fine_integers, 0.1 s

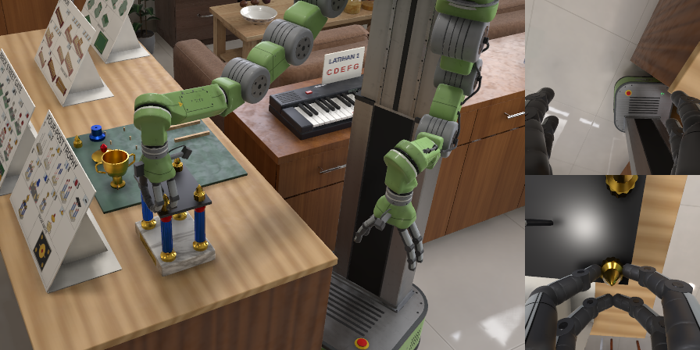R 687 -216 973, 0 0 -100, 27 96 0, 21, tips 19 -19 146, 18 18 146, -18 6 142, -18 -6 142. L 383 252 908, 0 0 -100, 0 -100 0, 126, tips 18 74 147, 18 -74 147, -18 -74 147, -18 74 147. Base. Camera 1532 731 1956, -65 -49 -58, -63 78 4
68651,-21642,97292,-4286,-31097,-53,2092,1861,-1892,14599,1842,1800,14592,-1842,631,14202,-1842,-562,14210,38343,25172,90796,-31415,0,27,12610,1842,7400,14657,1842,-7409,14653,-1842,-7409,14653,-1842,7408,14653,0,0,0

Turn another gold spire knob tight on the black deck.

68311,-22416,97304,-12006,-29040,-4,600,1846,-540,14081,1842,-56,13869,-1842,32,13903,-1842,67,13869,38351,25184,90791,-31422,0,27,12610,1842,7402,14656,1842,-7410,14652,-1842,-7410,14652,-1842,7410,14652,11,0,1
